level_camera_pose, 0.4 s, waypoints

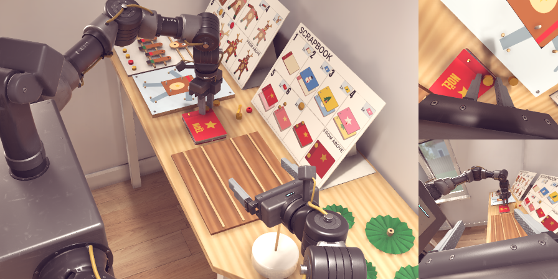R 108 758 720, -44 19 88, 89 -3 45, 110. L -1 1047 1286, 0 100 0, 59 0 81, 30. Camera 1078, 1 68 74, 100 -1 0
R527690430456519588589497545110 L500762571500600500559500581030

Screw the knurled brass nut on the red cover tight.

L500762572500600500503500600030
